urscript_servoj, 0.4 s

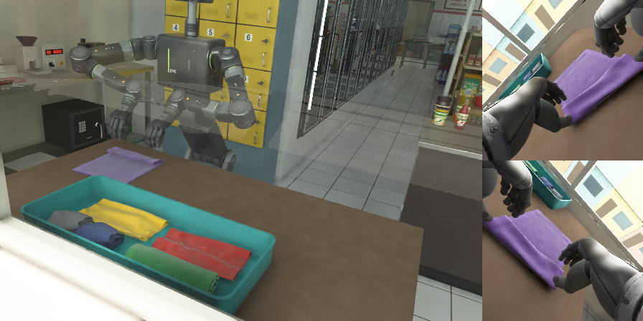R joints 79 38 -116 131 9 -77 99, 378 -83 880, 21 1 -98, 95 25 20, 34, tips 15 23 124, 21 71 125, 4 71 125, -12 71 121, -28 74 109. L joints 54 39 -91 133 4 -90 85, 367 86 880, 21 1 -98, -97 11 -20, 34, tips 15 -22 124, 21 -71 125, 4 -71 125, -12 -72 121, -28 -73 109. Torso joints 334. Base. Camera 1576 1057 1463, -84 -39 -38, -46 89 9
servoj([1.3786, 0.6624, -2.0228, 2.2939, 0.1628, -1.3450, 1.7257]) # right
rq_move(166) # right
set_thumb([0.015, 0.023, 0.124]) # right
set_index([0.021, 0.071, 0.125]) # right
set_middle([0.004, 0.071, 0.125]) # right
set_ring([-0.012, 0.071, 0.121]) # right
set_little([-0.028, 0.074, 0.109]) # right
servoj([0.9432, 0.6778, -1.5889, 2.3146, 0.0647, -1.5777, 1.4917]) # left
rq_move(166) # left
set_thumb([0.015, -0.022, 0.124]) # left
set_index([0.021, -0.071, 0.125]) # left
set_middle([0.004, -0.071, 0.125]) # left
set_ring([-0.012, -0.072, 0.121]) # left
set_little([-0.028, -0.073, 0.109]) # left
set_torso([0.334])
set_base([0.000, 0.000, 0.0000])

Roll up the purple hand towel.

servoj([1.3719, 0.6624, -2.0261, 2.2866, 0.1540, -1.3311, 1.7364]) # right
rq_move(173) # right
set_thumb([0.015, 0.026, 0.123]) # right
set_index([0.021, 0.069, 0.125]) # right
set_middle([0.004, 0.070, 0.125]) # right
set_ring([-0.012, 0.069, 0.121]) # right
set_little([-0.028, 0.072, 0.109]) # right
servoj([0.9362, 0.6776, -1.5886, 2.3075, 0.0623, -1.5661, 1.4964]) # left
rq_move(173) # left
set_thumb([0.015, -0.027, 0.124]) # left
set_index([0.021, -0.069, 0.125]) # left
set_ring([-0.012, -0.070, 0.121]) # left
set_little([-0.028, -0.071, 0.109]) # left
